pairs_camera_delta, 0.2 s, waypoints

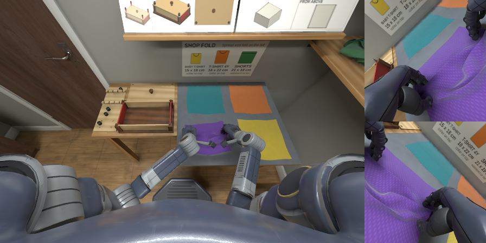R 248 92 763, 0 50 87, -19 -85 49, 42, tips 16 32 125, 20 83 128, 4 93 126, -12 96 121, -28 97 106. L 55 101 759, 1 49 87, -9 87 -49, 36, tips 16 -36 123, 21 -82 128, 4 -91 126, -12 -97 121, -28 -97 106. Base. Head 0 60. Camera 725, 0 -50 -87

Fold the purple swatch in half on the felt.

R: position x=+1 y=+2 z=+2 rotation rx=-0.2 ry=+0.0 rz=+0.0 grip=-26 thumb thumb_x=+0 thumb_y=+5 thumb_z=-3 index index_x=+0 index_y=-19 index_z=-4 middle middle_x=+0 middle_y=-22 middle_z=-2 ring ring_x=+0 ring_y=-29 ring_z=+0 little little_x=+0 little_y=-27 little_z=+4 | L: position x=-1 y=+3 z=+2 rotation rx=-0.3 ry=-0.2 rz=+0.1 grip=-17 thumb thumb_x=-1 thumb_y=+2 thumb_z=-1 index index_x=+0 index_y=+15 index_z=-3 middle middle_x=+0 middle_y=+18 middle_z=-1 ring ring_x=+0 ring_y=+28 ring_z=+0 little little_x=+0 little_y=+26 little_z=+3 | base forward=+0 left=+0 turn_left=+0.0
